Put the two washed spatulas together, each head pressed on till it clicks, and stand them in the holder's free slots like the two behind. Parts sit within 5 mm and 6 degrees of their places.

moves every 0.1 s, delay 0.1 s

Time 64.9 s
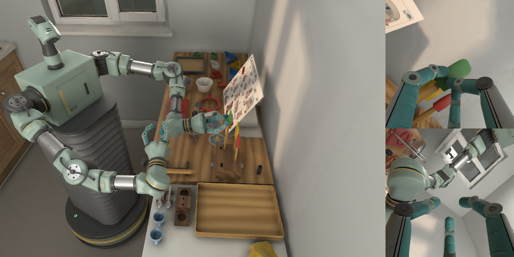C542 R471667440496484599472405484039t500473647i523514647m476513647e404678396 L540675462597477494477403502014t500502637i521502643m479502643e480657529

hold
Lm525501487
Rt500497500i503502500m497502500 Lt500501501i475502488m525501488
R497498501500501498500 L498497500
R497499502500502495500 L498496500
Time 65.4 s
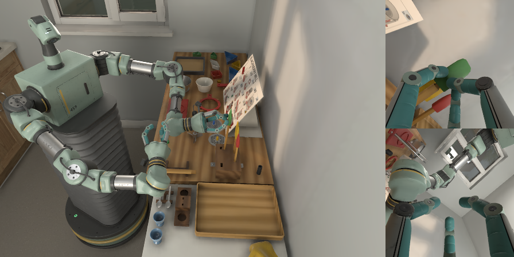C542 R471667440496484599472405484039t500472647i524514647m476514647e404678396 L540675462597477495478403502014t500502637i521501644m479502643e480657529

R497500502499505490500 L497494500i475501487m524500488
R497501502499506486500 L496492500t500501500i476501488m523500489
R497503502498508482500 L495490500t500502501i477501489
R497505503498509479500 L494489500500501500500m523499490
R498507503497511477500 L492490499500502500500t500500499i475503487m524500488
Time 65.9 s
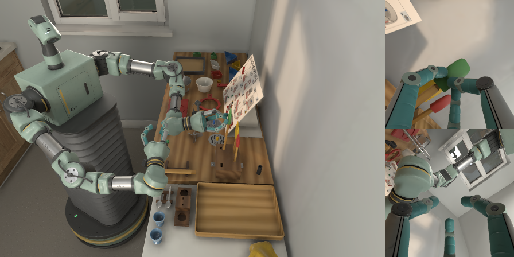C542 R471668440499486599459410487045t500470647i526515647m473515647e401681394 L539673462597477495478403502015t500504638i521499644m479502643e480656529

R498509504497511476500 L491491499500503499500t500498498i474504486m525501487
R499512503496511476500 L489492499500504499500m526501487
R500514503496510476500 L488493499500505499500t500499500
R502515503495510476500 L488494498500505499500
R503516503494510477500 L487496498500506499500
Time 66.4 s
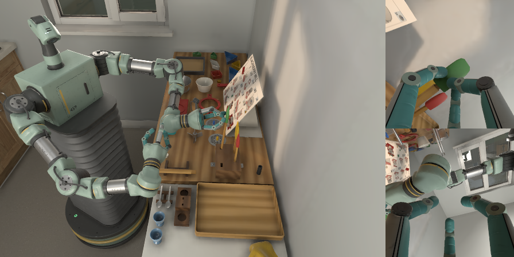C542 R471673441510489599431428499045t500470647i526516647m473515647e396688392 L536670461597477491477403503014t500503637i521499644m479502643e480655532

R503517502494509477500 L486497498500506499500
R504518501494509477500 L484498498500507499500
R505519500493509477500 L483499497500507499500
R507520500493509477500 L483500497500507499500
R508520499492509477500 L483502497500507499500
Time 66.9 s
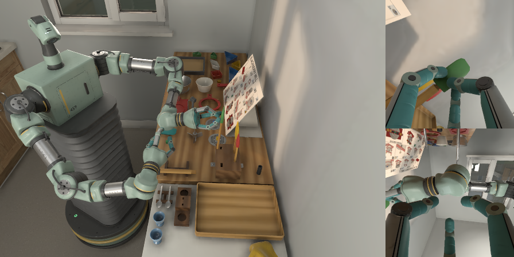C542 R474680442520493598413453514045t500470647i526516647m473515647e392693392 L531669460595476482476403505014t500503637i521499644m479502643e481654534

R509521499491509477500 L483503497500507499500
R511521498491509477500 L482504497500507499500e500499501
R512521498490508477500 L482505497500507499500
R513521497490508477500 L482505497500507499500
R514520496490508477500 L482506497500507499500
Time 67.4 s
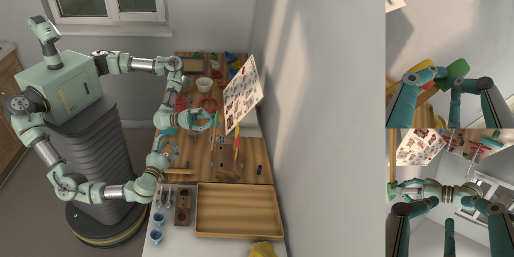C542 R478689440530497595405485529045t500470647i526516647m473515647e391697394 L524671458593475473476403508014t500503637i521499644m479502643e481654536

R515519496489508477500 L482508497500507499500
R516519496489508478500 L483508497500507499500
R516518496488507478500 L484510497500507499500
R516517496488507478500 L484510498500507499500
R517516497487507478500 L485511498500507499500
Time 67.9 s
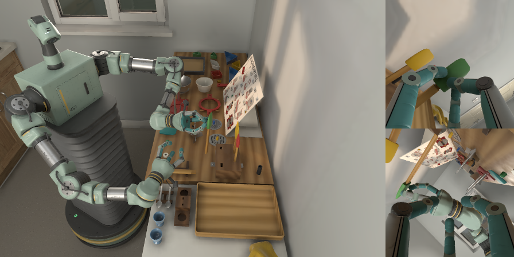C542 R485698438539500592410520538045t500470647i526516647m473515647e392699397 L518674457590474464476403510014t500503637i521499644m479502643e481655537

R517515498487507479500 L485511498500507499500
R518514499486507479500 L486512498500507499500
R518513499486507479500 L487513498500507499500
R518511501485506479500 L489514498500507500500e500502498
R517510502485506480500 L490515498501507500500
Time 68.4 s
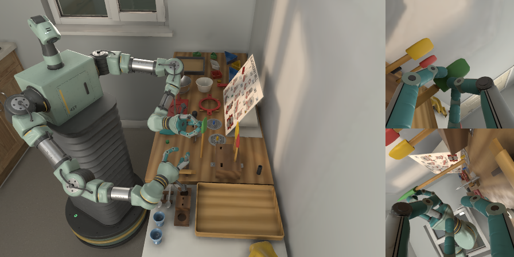C542 R493704437548504588424552539045t500470647i526516647m473515647e395699400 L512679456585473456476404512014t500503637i521499644m479502643e481658538

R516507505484506480500 L491515498500507499500
R515505507485506480500 L493515499500506499500
R513504508485505482500 L494514500500506499500e499511503
R511503508487505484500 L496512500500505500500e499510504
R507502507490504488500 L497509501501504500500e499508504
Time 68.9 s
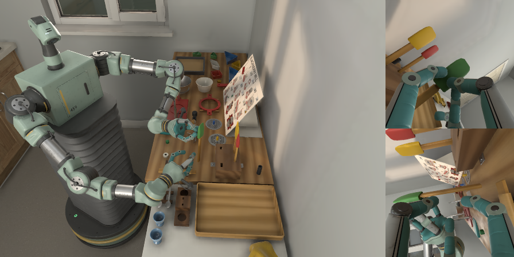C542 R501708438556508582445578530045t500470647i526516647m473515647e398700404 L509686455581472448476404514014t500503637i521499644m479502643e481660538

R504501506493503492500 L498507500500503500500
L498503500
hold
hold
hold
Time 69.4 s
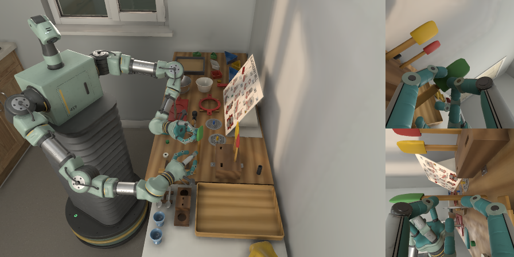C542 R503710440560510579455586524045t500470647i526516647m473515647e398701406 L509689455579472445477404515014t500503637i521499644m479502643e480662540

hold
hold
R499497499
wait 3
R499498502
R501498505499500500500
R504498510498501500500
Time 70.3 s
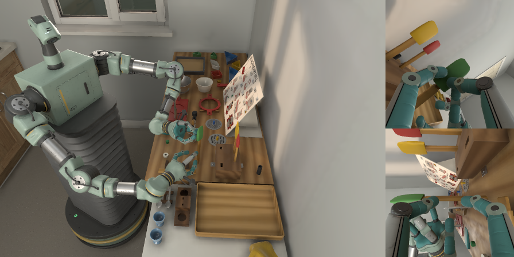C542 R504709440560510579455586524045t500470647i526516647m473515647e398701406 L509689455579472445477404515014t500503637i521499644m479502643e480662540

R508498516498502501500
R511499521498503502500
R512499522
R512500520
R510500516
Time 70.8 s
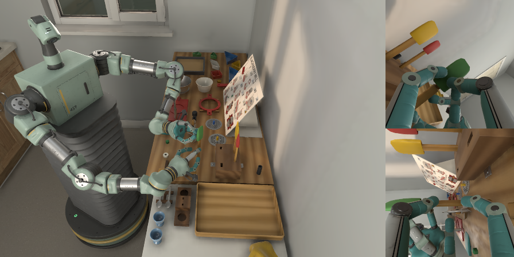C542 R507709446562512578454586523045t500470647i526516647m473515647e400701409 L509689455579472445477404515014t500503637i521499644m479502643e480662540

R507500512499500500500
R503500507
hold
R499499501
Rt500505500i496498500m505497500
